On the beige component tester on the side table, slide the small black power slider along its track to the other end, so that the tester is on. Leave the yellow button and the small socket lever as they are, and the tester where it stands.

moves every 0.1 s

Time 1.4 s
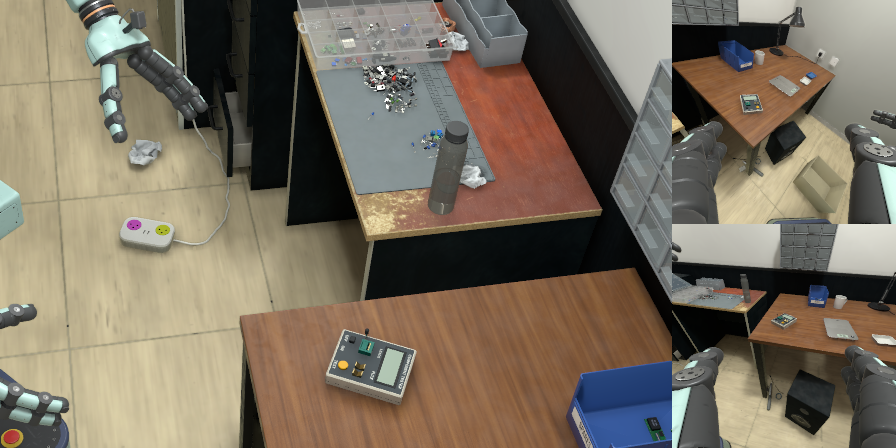C546 R422826482583542535538502407152t500408677i515590678m485590678e319721468 L455796584554556437444468424152t500592677i515409678m485409678e344737673

hold
L502502498501500500500t500499500i500501500m500501500
L506505494502499499500t500493503i500506502m500506502
L513511488505498497500t500498500i500502500m500502500
L520517482507497496500t500496500i500504500m500504500
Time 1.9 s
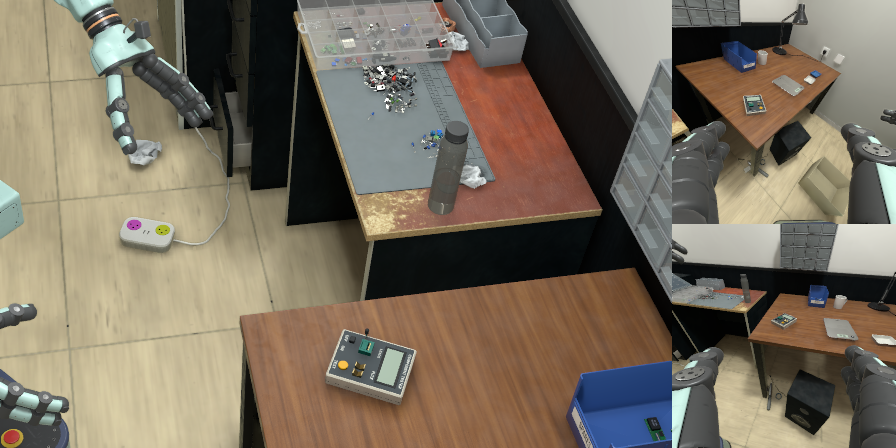C546 R422826482583542535538502407152t500408677i515590678m485590678e319721468 L459800580556558441444474421152t500588678i515413679m485413679e348732669

L525522480508497495500i500503499m500503499
L527524480508497495500t500497499i500503499m500503499
L527525482507497495500t500497499i500504499m500504499
L528526482506496495500t500497500i500504500m500504500
L529528482505496494500t500496500i500505500m500505500
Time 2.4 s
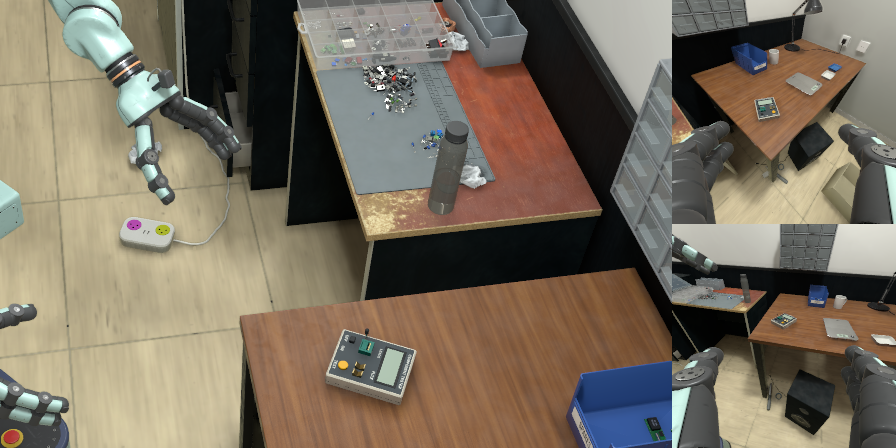C546 R422826482583542535538502407152t500408677i515590678m485590678e319721468 L474813570564560452447489416142t500584677i515419678m485419678e371717648

L529529483505497494500i500505500m500505500e554491461
L528528485504497494500t500497500
L527527486504498494500t500497500i500504500m500504500
L526527486504498494500t500497500i500503500m500503500
L525528485503497494500t500497500
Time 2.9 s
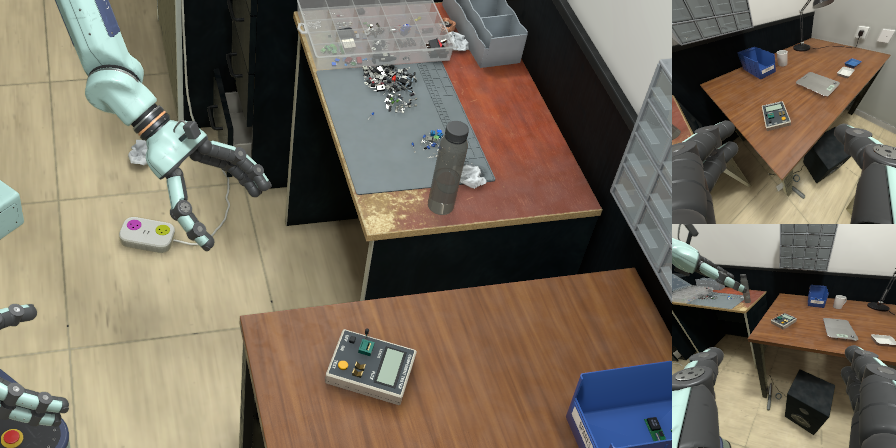C546 R422826482583542535538502407152t500408677i515590678m485590678e319721468 L488828562571557459450500413130t500578677i515426678m485426678e397714624

L525529485503497493500t500497500i500504500m500504500e548513455
L526531485503497492500t500496500i500504500m500504500e552521462
L527535486502497492500i500504500m500504500e555529466
L527536485502498491500t500497499i500504500m500504500e555536470
L527536484502498490500t500497499i500504500m500504500e554542476
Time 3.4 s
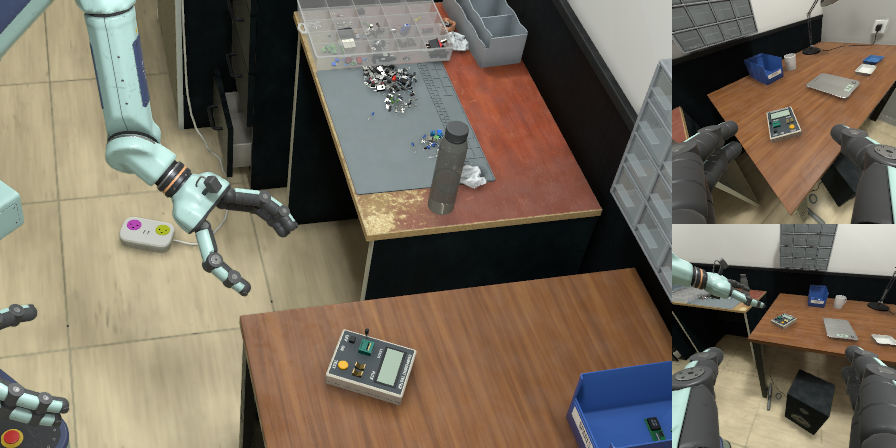C546 R422827482583542535538502407152t500408677i515590678m485590678e319721468 L502845554580548464454511412119t500573677i515431678m485431678e424726604

L527536485501497490500t500497500i500505500m500505500e554548482
L526536485501497489500t500496500e552554489
L525536486501497488500t500496500i500505500m500505500e548559492
L525535488500497488500t500496500i500504500m500504500
L524534488500497487500t500496500
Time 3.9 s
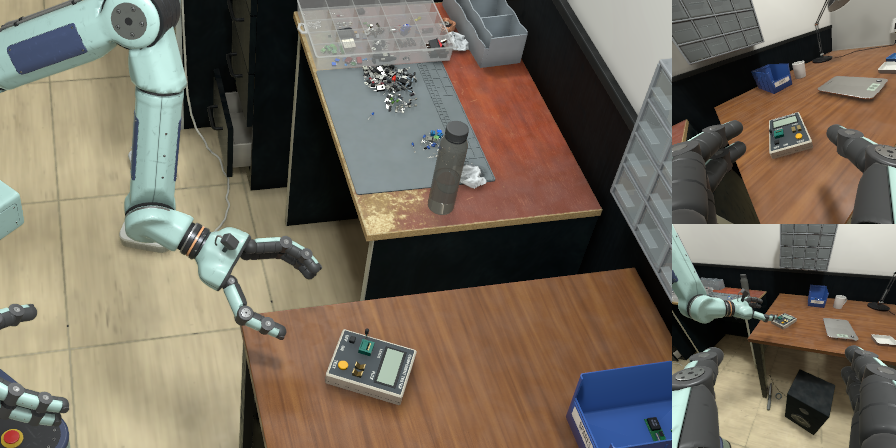C546 R422826482583542535538502407152t500408677i515590678m485590678e319721468 L516863547590531470462521410108t500567676i515437678m485437678e449754597

L524532488500498487500t500496500
L524531490500497487500t500496500
L520524493500497489500t500495501i500505501m500505501
L513516495500498492500t500501500i500501500m500501500
L507507497t500501500i500499500m500499500
